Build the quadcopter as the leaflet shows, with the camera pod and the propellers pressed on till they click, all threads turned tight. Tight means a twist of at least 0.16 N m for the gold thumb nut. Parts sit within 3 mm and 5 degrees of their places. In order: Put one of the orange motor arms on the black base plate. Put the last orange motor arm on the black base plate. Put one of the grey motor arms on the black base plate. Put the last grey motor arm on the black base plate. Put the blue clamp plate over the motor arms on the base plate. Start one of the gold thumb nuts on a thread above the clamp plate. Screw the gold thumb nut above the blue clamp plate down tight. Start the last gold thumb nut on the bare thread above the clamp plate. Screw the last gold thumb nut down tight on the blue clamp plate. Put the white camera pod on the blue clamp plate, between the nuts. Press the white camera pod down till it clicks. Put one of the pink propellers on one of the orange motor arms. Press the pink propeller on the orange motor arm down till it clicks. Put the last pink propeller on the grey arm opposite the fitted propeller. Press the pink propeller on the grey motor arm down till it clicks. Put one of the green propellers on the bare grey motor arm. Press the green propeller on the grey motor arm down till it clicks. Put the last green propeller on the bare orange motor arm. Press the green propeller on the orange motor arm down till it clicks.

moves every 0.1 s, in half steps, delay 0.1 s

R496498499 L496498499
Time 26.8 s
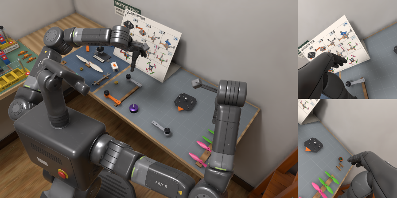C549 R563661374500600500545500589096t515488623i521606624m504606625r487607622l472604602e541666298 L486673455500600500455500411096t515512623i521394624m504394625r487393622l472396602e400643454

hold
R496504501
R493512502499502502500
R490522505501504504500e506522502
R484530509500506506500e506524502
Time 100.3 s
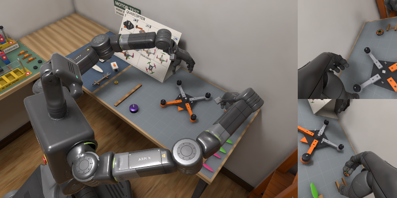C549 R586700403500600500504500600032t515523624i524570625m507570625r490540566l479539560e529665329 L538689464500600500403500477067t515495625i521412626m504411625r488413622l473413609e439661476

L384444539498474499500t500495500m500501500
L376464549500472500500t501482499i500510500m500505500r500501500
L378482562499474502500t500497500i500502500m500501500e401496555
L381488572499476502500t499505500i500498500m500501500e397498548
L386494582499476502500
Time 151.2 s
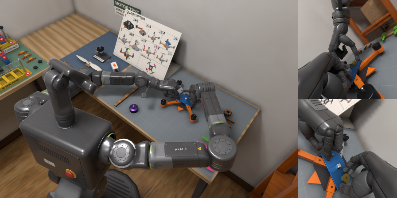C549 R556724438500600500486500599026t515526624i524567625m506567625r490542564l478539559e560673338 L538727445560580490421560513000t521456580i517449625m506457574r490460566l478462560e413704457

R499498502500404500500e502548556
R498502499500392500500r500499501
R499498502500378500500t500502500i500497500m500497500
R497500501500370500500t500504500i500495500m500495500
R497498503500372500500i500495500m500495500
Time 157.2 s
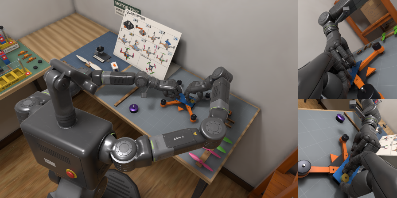C549 R556724439500600501403500522018t515530625i524563626m506564625r490541566l479539560e557681365 L538727445560580490421560513000t521456580i517449625m506457574r490460566l478462560e413703458

R500498500499432497500t499500499m500495500
R500500500499438497500m500494499e468480559
R500498500499452496500t500505499i500497499m500499499
R500498500t500510498i499495499m500499499r500500498l500501498e489480521
Rt500507499i499496499m500500499r500500497l501500497 Li500501499
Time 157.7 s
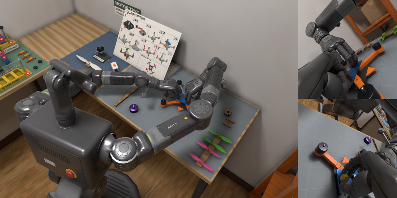C549 R556724439499600501407500463016t515529624i524561626m506559625r490541566l479539560e549679382 L538727445560580490421560513000t521456580i517449625m506457574r490460566l478462560e413703457

Rl501500497 Li500501499
Rr500500497l500500498
R500498500500510500500l500501498
R500500500500554500500
R501500498500600500500e546504406 Li500501499
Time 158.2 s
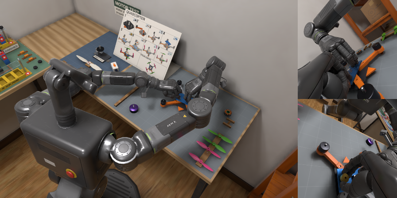C549 R556724439500600500407500462015t515531625i524561626m506560625r490541562l479540556e549678382 L538727445560580490421560513000t521456580i517449625m506457574r490460566l478462560e413703457

R501500498500624500500 Li500501499
R501500498500628500500t503506499i500496499m500498500r500501499 Li500501499
R498500499502628501500i499495499l500500499e532498367
R498500499502624501500i499495498r500501499
R498500499502612501500t504507499m500497499r499500499e509484404
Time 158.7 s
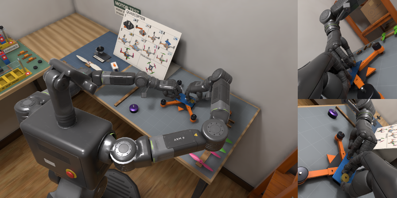C549 R556724439501600499424501565015t514531625i524560626m506560625r490541560l479540555e560678349 L538727445560580490421560513000t521456580i517449625m506457574r490460566l478462560e413703457

R498500499502600501500t504507498 Li500501499
R498500499502594501500 Li500501499
R496500499502592501500
R496498501500588500500
R496498501500588500500
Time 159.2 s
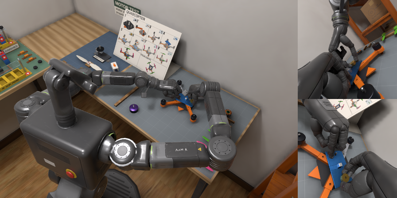C549 R557725438500600500491500600015t514531624i524561626m506560625r490541560l478540554e560676337 L538727445560580490421560513000t521456580i517449625m506457574r490460566l478462560e413703457

R496500501500592500500e499478515
R496500501501594498500
R496500501499600497500e497468558
R497500503498612499500
R497500503498624499500
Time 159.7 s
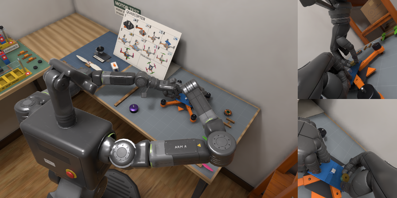C549 R556725438499600501564500577015t514531624i524561626m506560625r490541560l478540554e560671342 L538727445560580490421560513000t521456580i517450625m506457574r490460566l478462560e413703457

R497500503498628499500e476476616
R497498503499628497500
R497500503498632499500e459480617
R497498503498608499500t502504499i500497499m500498499e460480592
R497498503498564499500t500501500i500499500m500499500
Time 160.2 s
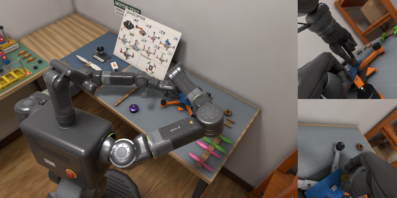C549 R556725438499600501598501479015t514531624i524561625m506560625r490541560l478540554e554666368 L538727445560580490421560513000t521456580i517449625m506457574r490460566l478462560e413703457

R499498502t500499500i500501500m500501500
R499498502498504499500t500498500i500502500m500501500
R499500502498476499500t501498500i500502500m500502500
R499500502498428499500t501497500i500503500m500503500e519492449
R500500500500388500500i499505500m500506500r500500502l500500502 Li500501499
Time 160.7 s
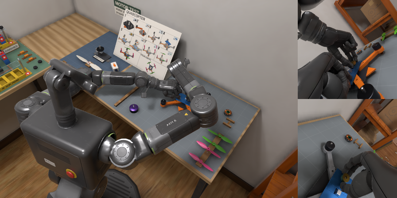C549 R556725439500600500590500457019t514529624i524563626m506562626r490541560l478540554e551664374 L538727445560580490421560513000t521456580i517449625m506457574r490460566l478462560e413703458

R499500497500372500500m500506500r500499504l500499503 Li500501499
R499500497500370500500m500503500r500499505l501499504e531518382
R498500499500374500500
R500500500502380501500i501501500m500499500
R500500500502392501500m500499500r500500501l500500501 Li500501499
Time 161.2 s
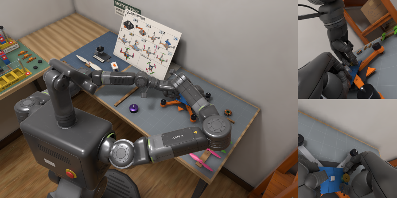C549 R556725438500600499583501555027t515527624i523568626m506569626r490540565l479539558e558666349 L538727445560580490421560513000t521456580i517449625m506457574r490460566l478462560e413703457

R502500501502400501500e507522443 Li500501499
R500500500500408500500
R500500500500414500500i500499500 Li500501499
R502500501502416501500 Li500501499
R501500503502414501500 Li500501499
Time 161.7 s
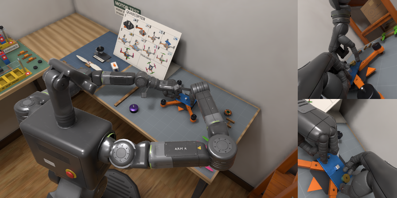C549 R556725438500600499513501599027t515526624i524568626m506567625r490540566l478539559e560672337 L538727445560580490421560513000t521456580i517449625m506457574r490460566l478462560e413703457

R501498503501410498500e502526530 Li500501499
R499498502501406498500e503542547 Li500501499
R497500501500398500500e500546570 Li500501499
R498502499500384500500i500499500m500499500 Li500501499
R497500501500374500500t500505500i500494500m500494500 Li500501499
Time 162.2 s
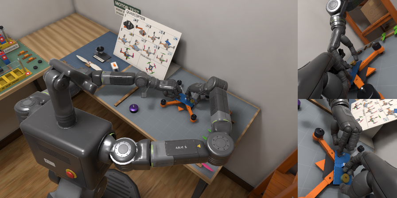C549 R556725438500600500432500573026t515526624i524567626m506567626r490540566l478539559e560681351 L538727445560580490421560513000t521456580i517449625m506457574r490460566l478462560e413703458

R499500502500370500500 Li500501499
R498500499498386499500t500505500i500494500m500495500 Li500501499
R498500499499410497500t500499500i500494500m500495500e464488593 Li500501499
R498500499499428497500i500499500m500498500 Li500501499
R500500500499436497500t500506498i499499499m500499499 Li500501499
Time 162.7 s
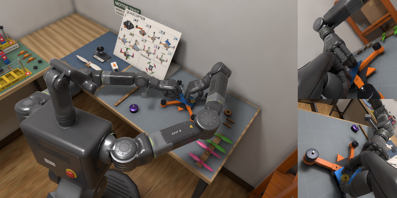C549 R556725439499600501400499494016t516529625i524561626m506560625r490540566l478539559e554681373 L538727445560580490421560513000t521456580i517449625m506457574r490460566l478462560e413703458

R501500498499448497500t500508498i499499499r500500497l501501498e474478546 Li500501499
R500500500499472497500 Li500501499
Rt498506499r500500497l501500497 Li500501499
Rr500501497l500500498 Li500501499
Ri500497499l500500498 Li500501499
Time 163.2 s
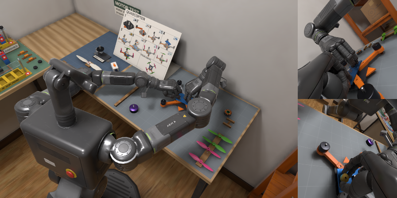C549 R556725439499600500408500460015t516530624i524561626m506560625r490540563l479540557e549678383 L538727445560580490421560513000t521456580i517449625m506457574r490460566l478462560e413703457

Rm500498499r500501498l500501498 Li500501499
R498498499500506500500r500501498 Li500501499
R500500500500544500500 Li500501499
R500500500500592500500 Li500501499
R501500498500622500500e552504376 Li500501499
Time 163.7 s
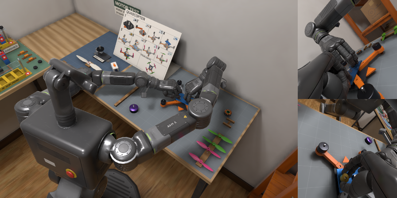C549 R556725439500600500405500470015t514530624i524561625m506559625r490542559l478540554e550678380 L538727445560580490421560513000t521456580i517449625m506457574r490460566l478462560e413703457

R499500497500630500500t502506499l500500499 Li500501499
R498500499502628501500 Li500501499
R499500502502626501500e522496379 Li500501499
R498498499502616501500e511484398 Li500501499
R498498499502604501500 Li500501499
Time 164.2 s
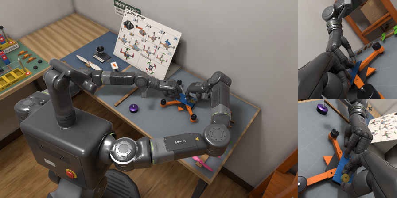C549 R556725438501600499427501569014t513531624i524560625m506560625r490542559l478540553e560679350 L538727445560580490421560513000t521456580i517449625m506457574r490460566l478462560e413703457

R497500501502594501500
R497500501502590501500t504505498
R497500501502588501500e499486478
R497500501500588500500
R497500501500592500500
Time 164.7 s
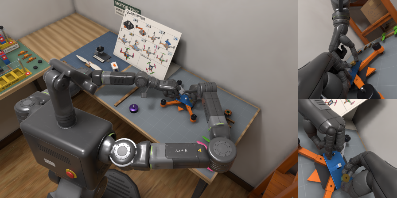C549 R556725438500600500502500600014t514531624i524560625m506560625r490542559l478540553e560675336 L538727445560580490421560513000t521456580i517449625m506457574r490460566l478462560e413703458

R497500501500594500500e500474532
R499500502498600499500
R499500502498610499500
R499500502498620499500
R499500502498628499500e476472614
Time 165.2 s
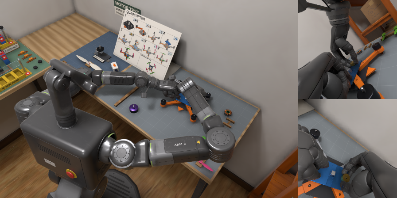C549 R556725438499600501576500565015t515531624i524560625m506561625r490542559l478540553e559670345 L538727445560580490421560513000t521456580i517449625m506457574r490460566l478462560e413703458

R499500502496630499500
R497500501496632499500e459480621
R497500501496618499500t501503500i499499500e458480600
R498498499496576499500t500501500i500499500m500499500
Rt500499500i500501500m500501500e484486528
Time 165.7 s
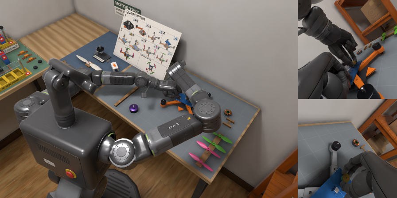C549 R556725439500600502594501465015t515531624i524560625m506561625r490542559l478540553e552665372 L538727445560580490421560513000t521456580i517449625m506457574r490460566l478462560e413703457

Rt500498500i500501500m500501500
R498500499498484499500t500498500i500502500m500502500e500482494
R500500500500438500500t500497500i500503500m500503500 Li500502499
R500500500500396500500t500498500i500503500m500503500
R501500498500374500500t500499500i500503500
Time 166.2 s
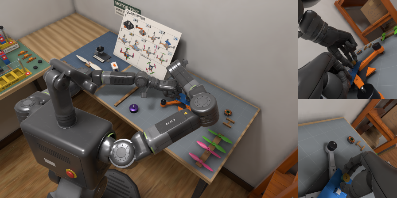C549 R556725439500600500595500468020t515529624i524563625m506564625r490542559l478540553e551661372 L538727445560580490421560513000t521456580i517449625m506457574r490460566l478462560e413703458

R499500497500372500500i500503500
R498500499500372500500t500501500e528530385
R497500501500378500500
R497500503502388501500m501498499
R496500505502398501500 Li500501499
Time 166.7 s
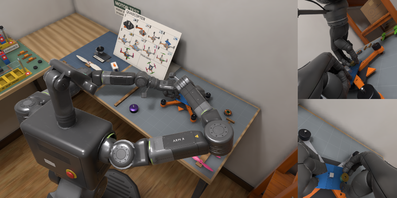C549 R557725438500600499574500568023t515528624i524566625m505566625r490542559l478540553e559667345 L538727445560580490421560513000t521456580i517450625m506457574r490460566l478462560e413703458

R501500503500406500500m500501500r500500501l500500501e501520458 Li500501499
R502500501500412500500t500499500
R502500501502414501500
R502500501502416501500
R500498500500412500500e503528528
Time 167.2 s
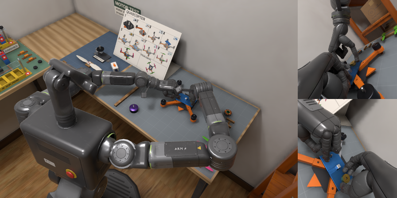C549 R556725438500600500494500600023t515528624i524566625m506566625r490542560l478540554e560673337 L538727445560580490421560513000t521456580i517449625m506457574r490460566l478462560e413703457

R499498502500408500500e504540546
R499500502500400500500i500501500r500499502l500500501
R499500502500390500500t500499500m500501500r500500502l501499503
R497500501501378498500t500503500i499496500m500496500r500499506l501499505
R497500501501374498500l501499504
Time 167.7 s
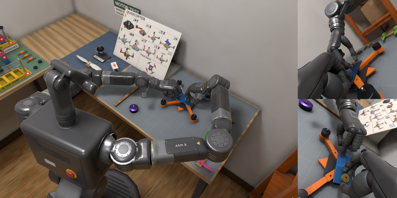C549 R556725438500600500428500569024t515528624i524567625m506567625r490541561l478540556e560679350 L538727445560580490421560513000t521456580i517449625m506457574r490460566l478462560e413703458

R498500499500372500500i500496500m500496500r500499503
R496502499498374499500t500503500i500496500m501497500
R498500499499390497500t500498500i500496500m500502501e449484607
R498498499499430497500i500496500
Rt499503500i500499500m500499500
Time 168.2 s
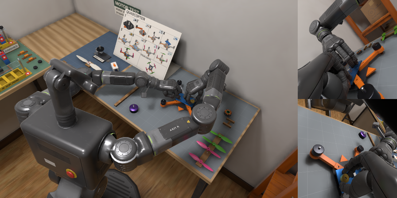C549 R556725438499600501404499472017t516529624i524561625m506561625r490540566l479539559e551679379 L538727445560580490421560513000t521456580i517449625m506457574r490460566l478462560e413703458

Rt500506499i499498499m500497499r500500498l500500498
R502500501499500497500r500500497
Ri500497499m500498500r500500497l500500497
Rr500500497
R500500500500532500500r500501498l501501498
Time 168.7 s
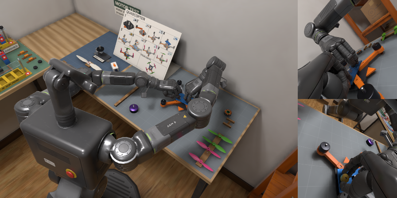C549 R556725438500600501408500460016t515530624i524561625m506560625r490540563l478539557e549678382 L538727445560580490421560513000t521456580i517449625m506457574r490460566l478462560e413703457

R500500500500580500500r500501498e539502429
R501500498500614500500i499498499l500501499
R501500498500628500500
R500500500500630500500t503504499m500498499e538500363
R498502499502630501500t503505499i499496499
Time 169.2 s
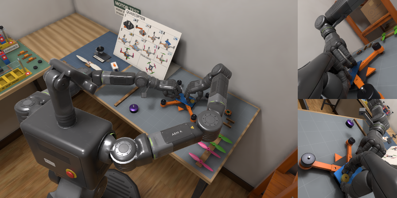C549 R556725438501600500403501525015t514531624i524561625m506560625r490541561l478540555e557679364 L538727445560580490421560513000t521456580i517449625m506457574r490460566l478462560e413703458

R498500499502620501500r500501499l500500499e514486389
R498500499502608501500i499497500
R498500499502598501500r500501499
R498500499502592501500
R498502499500588500500e498486474
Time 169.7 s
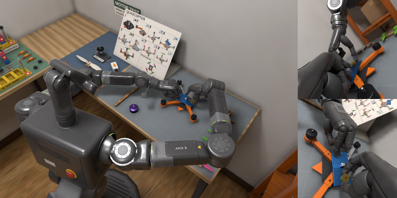C549 R556725438500600500468500595015t514530624i524561626m506560625r490542560l478540554e560677340 L538727445560580490421560513000t521456580i517449625m506457574r490460566l478462560e413703458

R497502501500588500500
R497502501500590500500
R497502501500592500500e499478527
R497502501499598497500
R497502501499608497500
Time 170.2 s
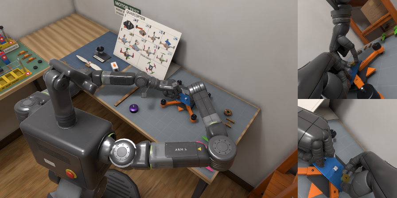C549 R556725438499600501543500590015t514530624i524560626m506560625r490542560l478540554e560673338 L538727445560580490421560513000t521456580i517449625m506457574r490460566l478462560e413703458

R497502501498618499500t504505499m500497498r500500499e488470593
R500502500498626499500
R500502500496630499500
R499502497496632499500m499494498e465486617
R499502497496626499500t501503500m499495499e457480608
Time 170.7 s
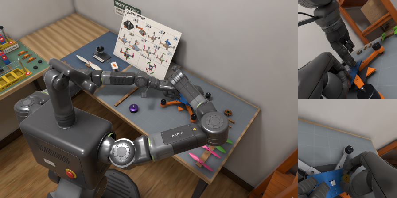C549 R556725439499600501600501501015t516531624i523559625m507562625r490542559l478540554e555667366 L538727445560580490421560513000t521456580i517449625m506457574r490460566l478462560e413703457

R497502497496586499500t500501500i500501500m500498499e466478571
R496502499498542499500t500499500m501500500
Ri500501500m501501500e492488512
R499502497498494499500t501498500i500501500m500502500
R498502499497456501500t501497500i500503500m500503500e510484472
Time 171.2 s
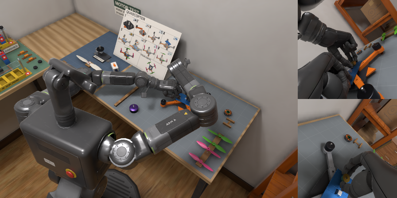C549 R556725439500600501588500452017t515530624i524560625m507563625r490542559l478540554e550663375 L538727445560580490421560513000t521456580i517449625m506457574r490460566l478462560e413703457

R499502497499416502500t501495500i499504500m500504500
R499502497500392500500t500495500
R499502497500386500500t500496500i500503500m500501500
R500502500500384500500
R500502500500382500500i501502500
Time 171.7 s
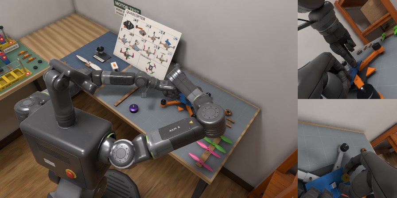C549 R556725438500600500599500515025t517525624i523564625m507567625r490542559l478540554e555663360 L538727445560580490421560513000t521456580i517449625m506457574r490460566l478462560e413703458

R497502501501386498500e515526404
R495502503501390498500t498500501i501504501r500498507l501499506
R492502506500396500500t498502500i500501500m500499499
R490502509502402501500t498505499i500498500m501498499r500499503l501500502 Li500501499
R496502505503410499500r500500497l500500497
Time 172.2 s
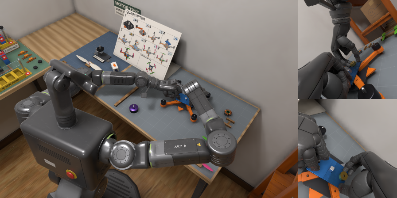C549 R556725438500600499539501592026t515526624i523567625m506566625r490540565l479539559e560671338 L538727445560580490421560513000t521456580i517450625m506457574r490460566l478462560e413703458

R502502501503414499500r500500497l500500497
R503502499500416500500t500502500r500500497l500500498
R500500500500426500500t500497501i500503501m500502501r500500502l500499502
R499500502502456501500i500504501
R499500502502482501500
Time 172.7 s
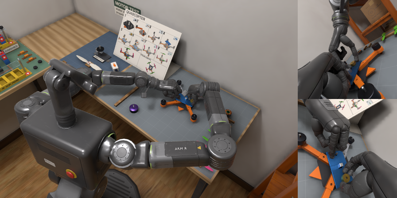C549 R556725438500600500477500597021t515529624i523565625m506565625r491540562l479539556e560674338 L538727445560580490421560513000t521456580i517449625m506457574r490460566l478462560e413703458

R500502500500496500500t499498501i501503500m500501500r500500502l500500502
R500502500t499498501
Rr500500502
Rt499497500i500499500
Rt499500500m500498500
R502502501t499504500i500495500m500495500
Rt500505500
